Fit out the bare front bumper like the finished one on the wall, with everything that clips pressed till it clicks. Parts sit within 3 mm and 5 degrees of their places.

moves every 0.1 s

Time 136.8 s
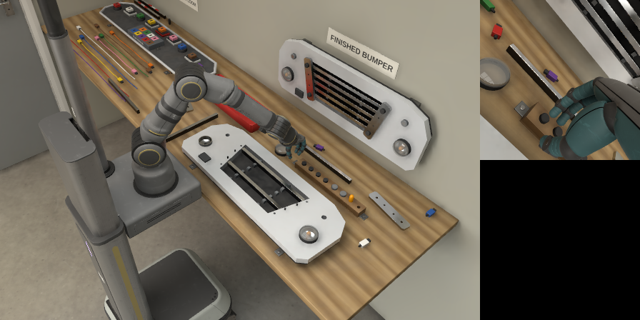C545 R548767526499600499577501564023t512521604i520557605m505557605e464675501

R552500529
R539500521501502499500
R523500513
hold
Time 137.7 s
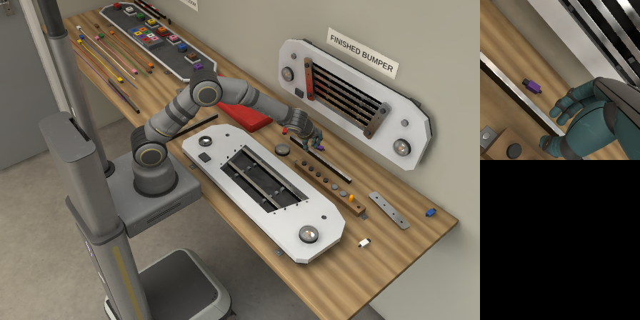C545 R562768534500600500578500562023t512521604i520557605m505557605e474684507

R530522521
R534529525500499500500
R528535521
R518537513
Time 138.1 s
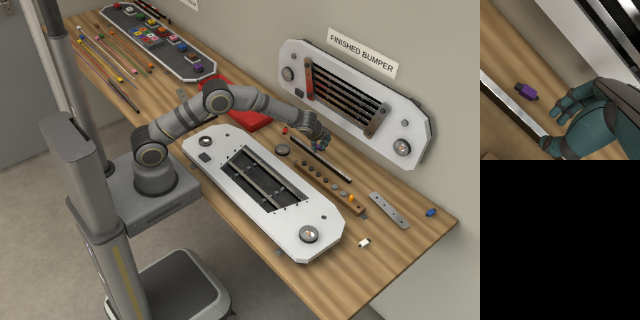C545 R571776541500600500578500563023t512522604i520557605m505557605e483697511

R508535506
R503530501
R501521500
hold
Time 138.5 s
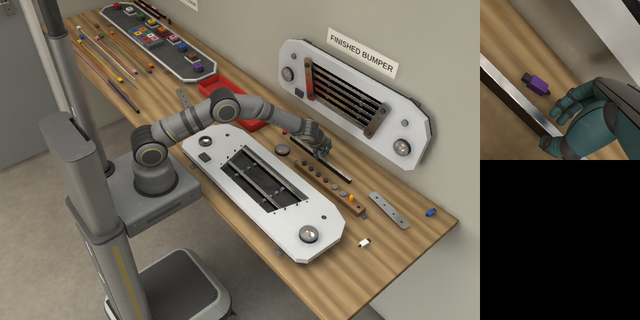C545 R573786542500600500578500563023t512522604i520557605m505557605e486704512

hold
hold
hold
Rt500504500i500496500m500495500
hold
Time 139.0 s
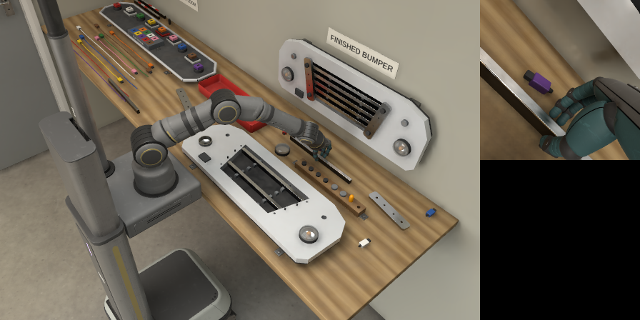C545 R573787542500600500578500563022t512522604i520557605m505556605e487704511

Ri500496500m500495500
Rt500503500i500495500m500495500
Rt500503500m500495500
Ri500495500m500495500
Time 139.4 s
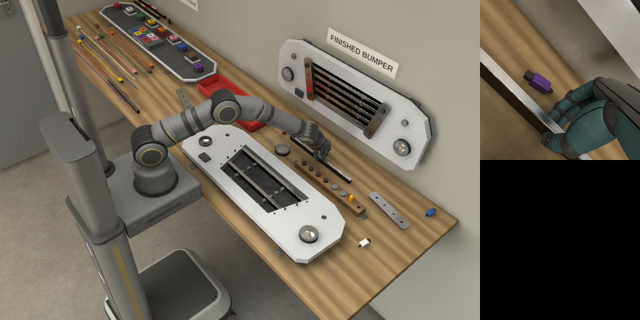C545 R573787542500600500578500563012t513526604i520551605m505550605e486704511

Rt500503501i500495500m500495500
Rt500498500i500495500m500500499
Rm500501499
Rt501506498i500498499m500497498
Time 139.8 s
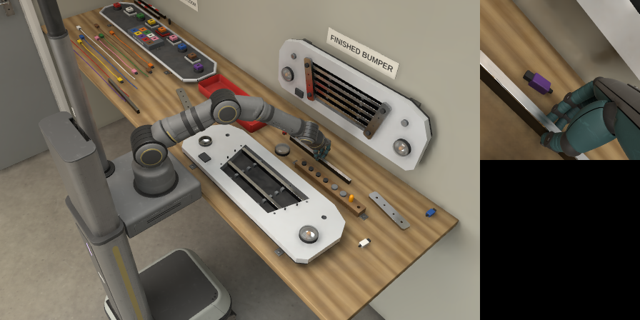C545 R573787542500600500578500563011t512525605i520547606m505548605e486704511

Rt501513496i499497498m500494498
Rt502517495i499496497m499492497
R500493500t501515496i499495498
R500482500t501513496i499494498
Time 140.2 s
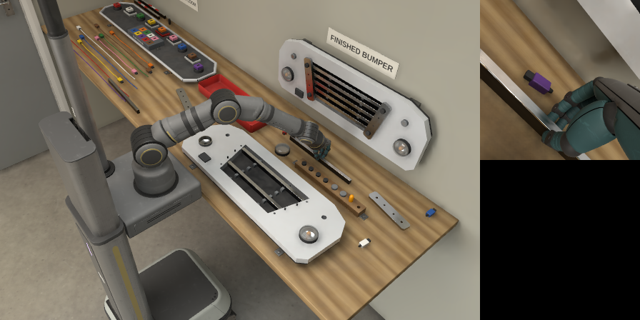C545 R573787542500600500578500563007t513528604i520548605m505547605e486704511

R498463499
R495445496
R481440488e473456498
R461450476e463444490
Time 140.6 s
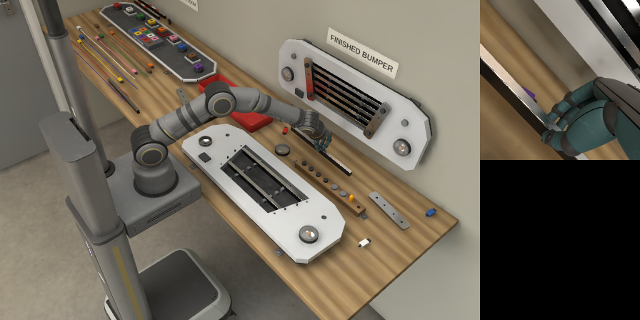C545 R572773541500600500578500563007t513528604i520548605m505547605e482695511

R441468464
R429484456
R423494454
R421499453499500501500
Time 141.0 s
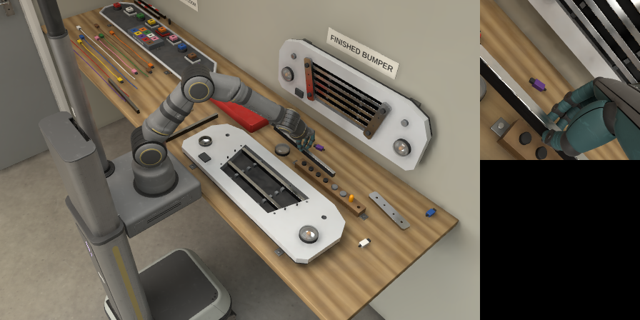C545 R551765529501600501578499563007t513528604i520548605m505547605e466677503

R423501454
R427503456
R441508465
R462517478
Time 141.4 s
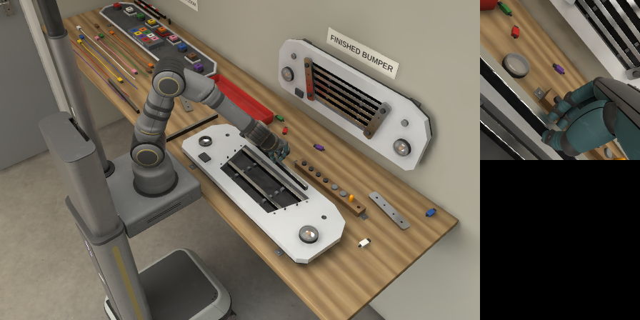C545 R528765515501600500578499563007t513528604i520548605m505547605e450667496

R481520489
hold
hold
hold
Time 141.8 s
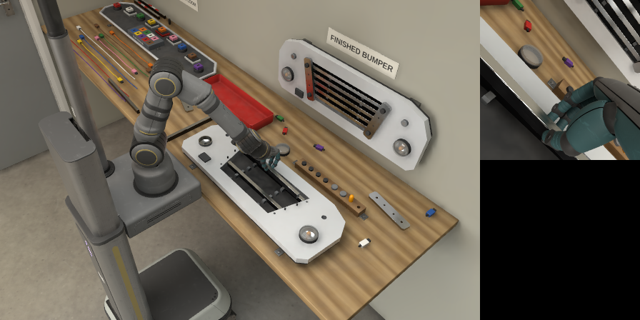C545 R523770512500600500578500563007t513528604i520548605m505547605e450667495

R500501500
hold
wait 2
R501502501500499500500
R501504501500498500500
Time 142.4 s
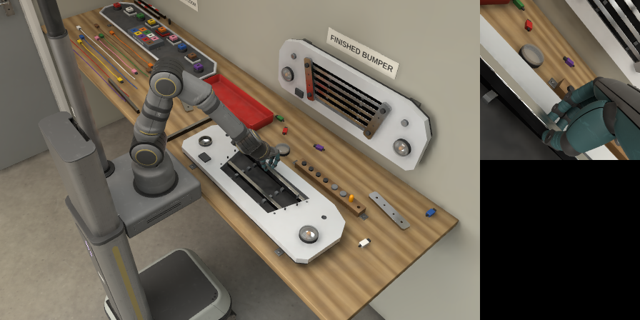C545 R523770512500600500578500563007t513528604i520548605m505547605e450667495

R501506501500497500500
R501506501t500512496m500492496
R501507501500498500500
R501507501
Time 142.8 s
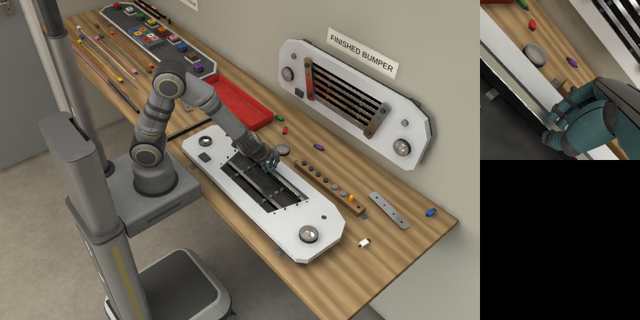C545 R523773512500600500576500565007t513528604i520548605m505547605e452668495

R501507501
R501507500
R500506499
R498504498
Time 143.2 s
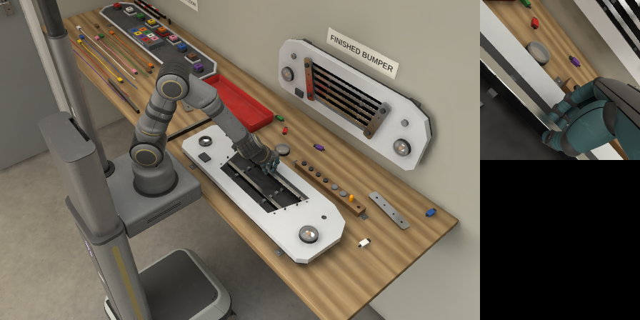C545 R523775512500600500576500566007t513527604i520548605m505547605e454669495

R497502497
R495501497
R495501496
R495501496
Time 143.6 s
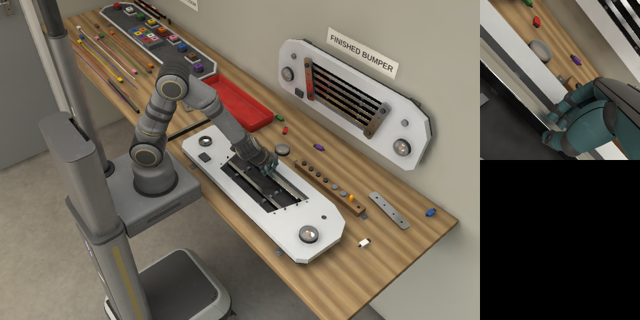C545 R522776511500600500576500566007t513527604i520548605m505547605e454669494

R497502497
R498504498
R499506499
R500507500
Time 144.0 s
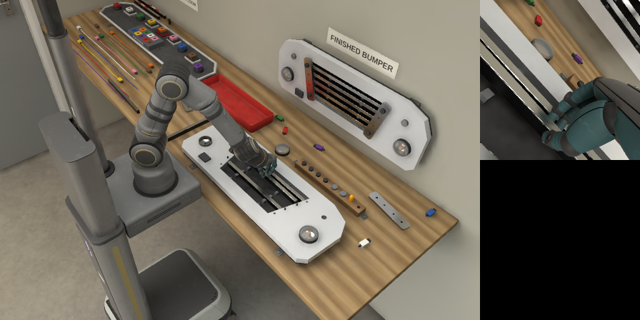C545 R521777510500600500576500565007t513527604i520548605m505547605e454669494

R500507500
R500507500
hold
hold
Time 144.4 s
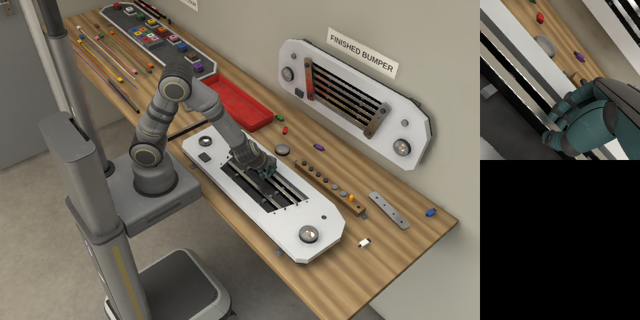C545 R521779510500600500576500566007t513527604i520548605m505547605e456670494

hold
hold
Rt500506498i499497499m500496498
R500500501t500501500i500500501m500500501
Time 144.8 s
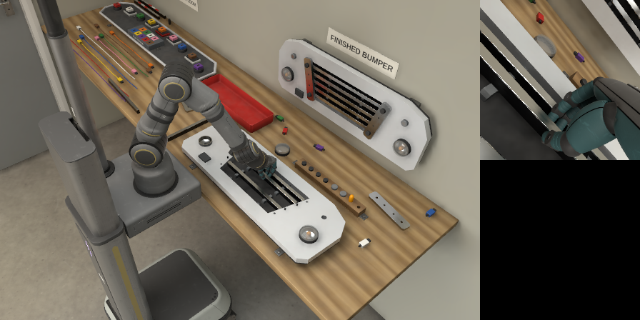C545 R521779510500600500576500565008t513527604i520548605m505547605e456670494

Rt500499500i500501500m500501500
Rt500499500i500502500m500502500
Rt500498499i500503499m500503499
R500498500
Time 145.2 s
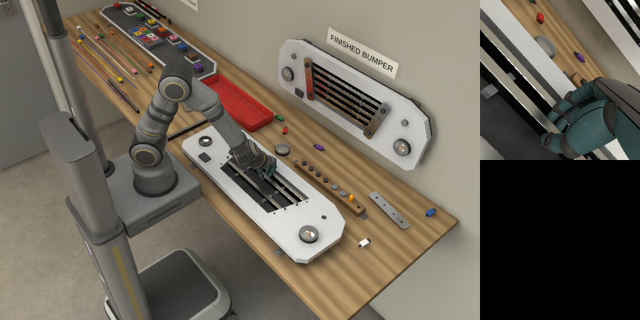C545 R521779511500600500576500565012t512524604i520550605m505548604e456670494

R501488500t500499500m500504501
R504477499t500498500i500503500m500505501
R519468494500504500500t500494501i500508501m500510501
R537467487500509500500t500496500i500508500
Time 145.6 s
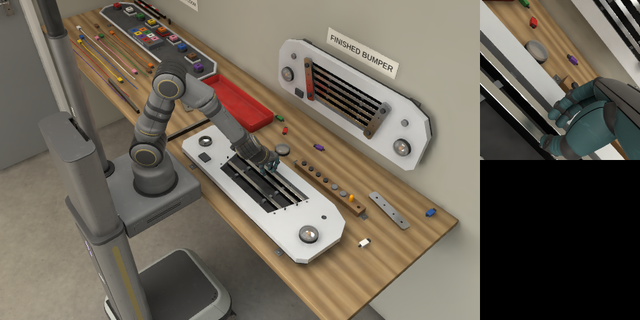C545 R524772510500600500577500564022t512521604i520555605m505555605e452668494

R559476480500514500500i500506500
R574487475500517500500
R583495472500519500500
R586498471500520500500
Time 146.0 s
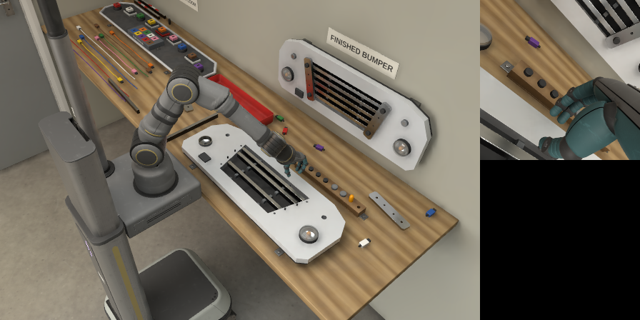C545 R547767501499600500587500549027t512520604i520559605m505560605e461673495

R587499470500521500500
R586499471500521499500
R583499472500520499500
R576499475500518499500
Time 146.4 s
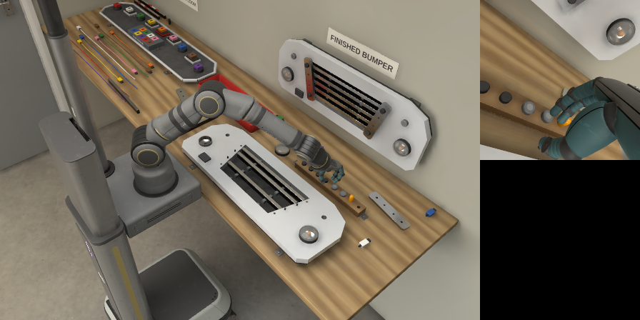C545 R574766491499600500596501527027t512520604i520559605m505560605e478687498

R561499480500515499500
R544500486499511499500
R526500492
hold
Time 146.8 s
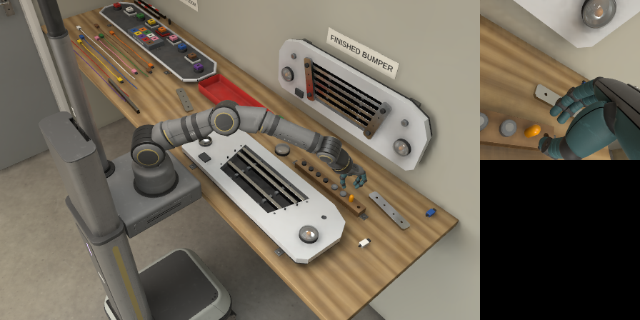C545 R588766487499600500599501516027t512520604i520559605m505560605e488703497

R504500499500501499500
R501500500
hold
hold
R504508500
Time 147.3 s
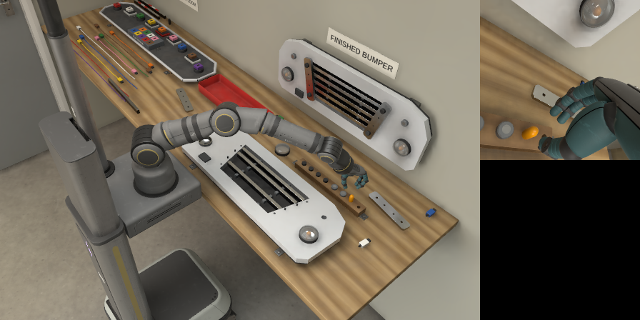C545 R589766487500600500599500515027t512520604i520559605m505560605e489704497

R507517500
R509527500
R508531500
R505530501
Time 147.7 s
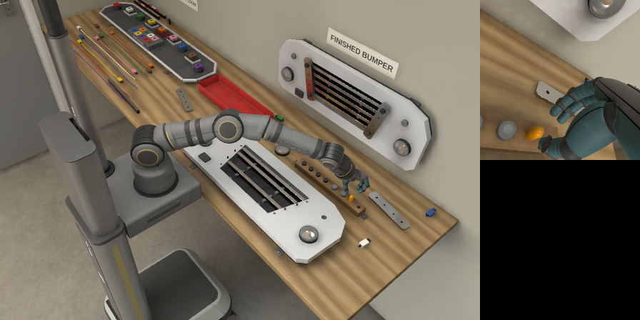C545 R591773487499600500599501515027t512520604i520559605m505560605e491711495

R502525501
R501516500
R500508500
hold
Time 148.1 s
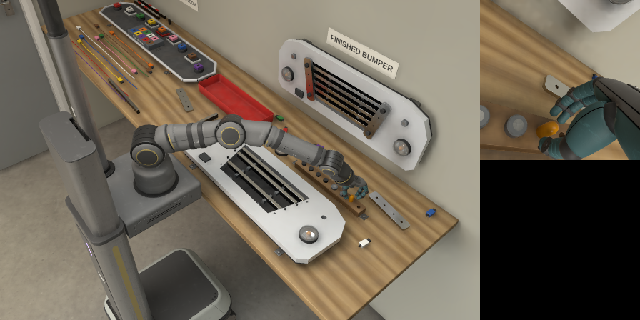C545 R592780487500600500599500516027t512520604i520559605m505560605e492715495

hold
R500500500t500502500i500498500m500497500
Rt500504500i500495500m500495500
Rm500495500
Rt500504500i500495500m500495500
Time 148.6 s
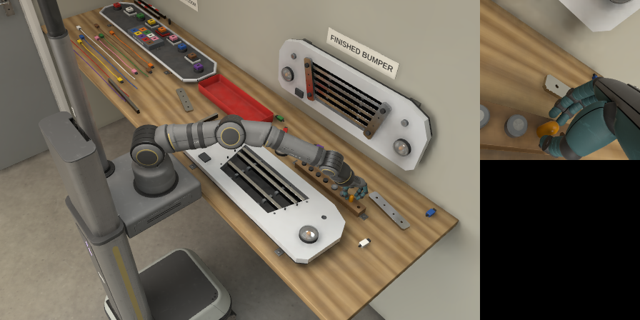C545 R592780487500600500599500516021t512522604i520556605m505556605e492715495

Rt500503500i500495500m500495500
Rt500503500i500495500m500495500
Rt500503501i500495500m500495500
Rt500503500i500495500m500495500
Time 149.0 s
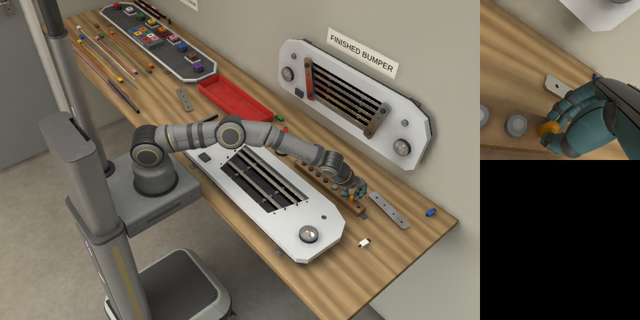C545 R592780487500600500599500515012t512525604i520550605m505550605e492715495

Rt500504500i500495500m500495500
Rt500499500i500500499m500494500
Rt501504499i499498499m500498499
Rt501509498i499497499m500498498
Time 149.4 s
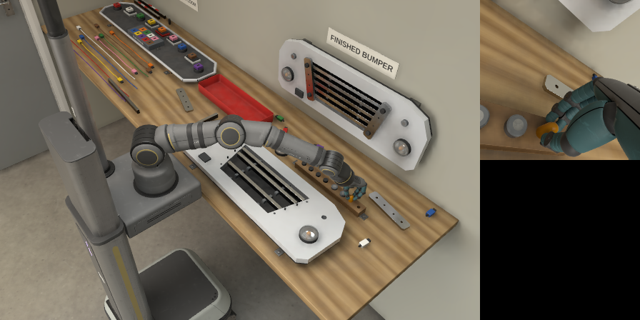C545 R592780487500600500599500515010t512525605i520548605m506547606e492715495

Rt501513497i499496499m499498498
Rt501509498
R500498500t501508498i499495498m500496498
R500488500i499494498m500495498
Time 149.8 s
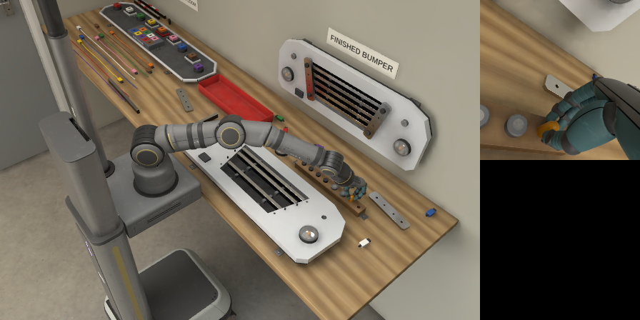C545 R592780487500600500599500515008t512528605i520549606m505548606e492715495

R499475501
R494457505500498500500
R485447511500494500500t501509497e485459511
R466455523500486500500e475442515
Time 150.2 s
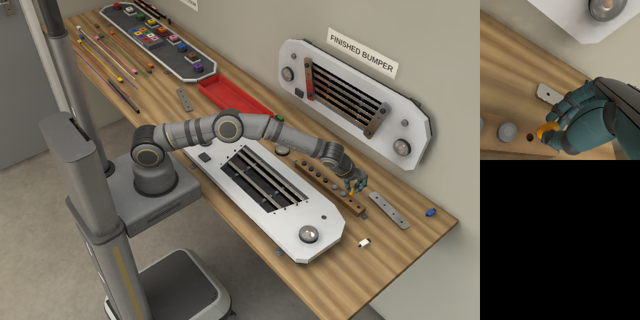C545 R591772487500600500599500516008t513527605i520548605m505547605e490707496

R447471536500478500500t501510497
R433487545500472500500t501511497i499494498
R426495550500469500500
R425499552500468501500m500495497
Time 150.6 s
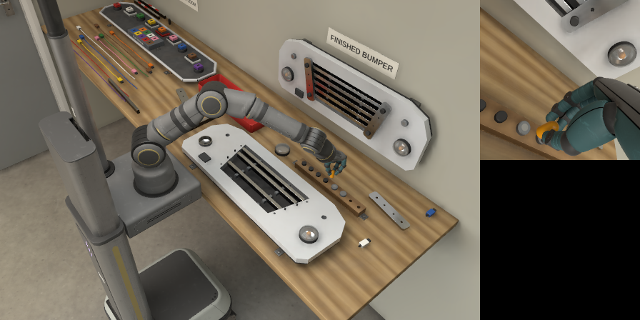C545 R572762500501600500590499543007t513528604i520548605m505547606e478686499

R424500552500468501500
R425501552500468501500
R425500551500468501500
R425500551500468501500
